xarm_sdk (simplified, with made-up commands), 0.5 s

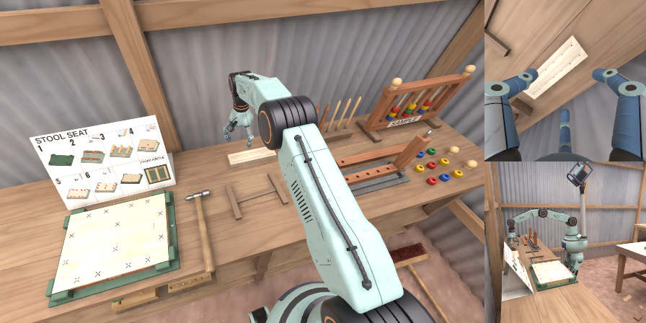R 678 7 914, -2 0 -100, 95 31 -2, 94, tips 0 -55 146, 48 28 146, -48 27 146. Base. Head -16 51. Camera 43 188 1555, 61 -18 -78, -28 -96 0
arm.set_servo_cartesian([677.8, 6.9, 913.8, -178.9, -0.4, 107.9])
arm.set_gripper_position(565)
arm.move_thumb(0.0, -55.3, 146.3)
arm.move_index(47.6, 27.8, 146.4)
arm.move_middle(-47.9, 27.3, 146.2)
base.move(0.0, 0.0, 0.0)
head.move(-16.3, 50.8)

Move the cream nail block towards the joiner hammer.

arm.set_servo_cartesian([681.1, -41.0, 851.5, -179.9, 0.0, 89.4])
arm.set_gripper_position(567)
arm.move_thumb(0.0, -55.1, 146.3)
arm.move_index(47.9, 28.0, 146.4)
base.move(0.1, 0.0, 0.0)
